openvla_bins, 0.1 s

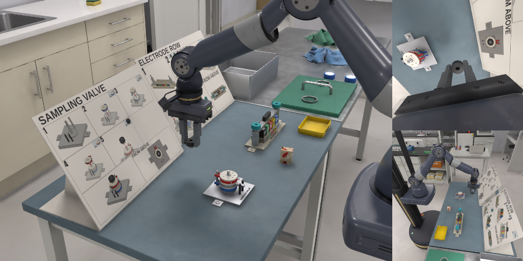R -15 27 1175, 2 89 45, -87 -20 44, 28. Base. Camera 666, -2 -89 -46

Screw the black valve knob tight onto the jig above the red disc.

138 132 119 127 94 110 37 128 128 128
